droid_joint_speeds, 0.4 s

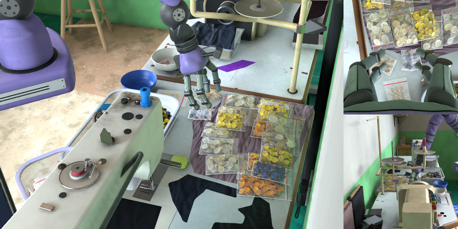R joints 15 42 -13 121 -20 -1 134, 488 -243 805, 24 -26 -94, -73 -68 0, 67, tips 18 -41 147, 18 41 147, -18 43 147, -18 -43 147. Torso joints 541. Camera 7 -1165 1532, 30 74 -60, 91 -41 -5

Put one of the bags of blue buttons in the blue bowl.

[0.48, -0.11, 0.38, -0.05, -0.15, 0.26, -0.21, 0.69, 0.000, 0.025, 0.000, 0.000, -0.037, 0.000, 0.000, -0.039, 0.000, 0.000, 0.040, 0.000, 0.000]
